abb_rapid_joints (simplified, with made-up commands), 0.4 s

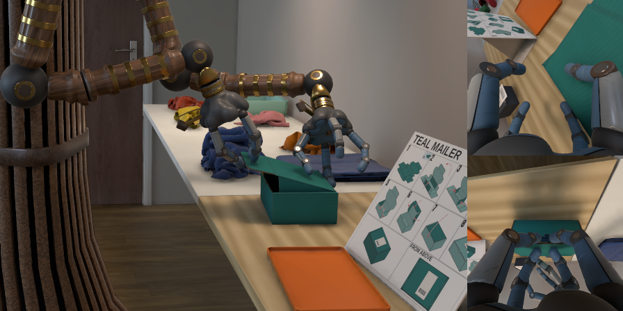R joints -3 -22 -22 127 -12 -79 -36, 451 -54 944, 44 10 -89, 48 82 32, 30, tips 0 -25 179, 25 0 178, 0 25 179, -26 0 179. L joints -4 12 -5 82 45 -76 15, 680 -37 926, 19 -72 -67, -98 -20 -6, 110, tips 0 65 179, 65 0 178, 0 -65 179, -65 0 179. Torso joints 576. Base. Camera 615 -1854 1323, -10 97 -20, 99 11 3
T_ROB_R: MoveAbsJ [-3.0,-22.4,-21.7,126.7,-12.4,-78.9,-35.8], v10, fine, tool0;
T_ROB_R: g_MoveTo 30.5;
T_ROB_R: Set_thumb [0.0,-24.7,178.7];
T_ROB_R: Set_index [24.9,0.3,178.4];
T_ROB_R: Set_middle [-0.3,25.4,178.7];
T_ROB_R: Set_ring [-25.6,0.5,178.9];
T_ROB_L: MoveAbsJ [-3.6,12.2,-5.3,82.4,45.5,-75.8,15.2], v10, fine, tool0;
T_ROB_L: g_MoveTo 110.4;
T_ROB_L: Set_thumb [0.0,65.3,178.8];
T_ROB_L: Set_index [64.7,-0.1,178.4];
T_ROB_L: Set_middle [0.3,-64.7,178.5];
T_ROB_L: Set_ring [-64.6,-0.1,178.5];
Set_torso [575.9];
Set_base [0.0,0.0,0.0];

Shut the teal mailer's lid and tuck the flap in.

T_ROB_R: MoveAbsJ [-2.9,-27.2,-19.6,117.7,-13.9,-60.5,-35.2], v200, fine, tool0;
T_ROB_R: g_MoveTo 30.1;
T_ROB_R: Set_thumb [0.0,-25.1,178.5];
T_ROB_R: Set_index [25.1,-0.1,178.3];
T_ROB_R: Set_middle [0.7,24.4,178.7];
T_ROB_R: Set_ring [-24.4,-0.3,179.0];
T_ROB_L: MoveAbsJ [-4.4,5.7,-6.2,89.3,42.4,-66.3,7.5], v80, fine, tool0;
T_ROB_L: g_MoveTo 109.7;
T_ROB_L: Set_thumb [0.0,64.3,178.8];
T_ROB_L: Set_index [65.0,-0.1,178.5];
T_ROB_L: Set_middle [0.3,-65.0,178.6];
T_ROB_L: Set_ring [-64.9,-0.1,178.6];
Set_base [-0.1,0.0,0.0];
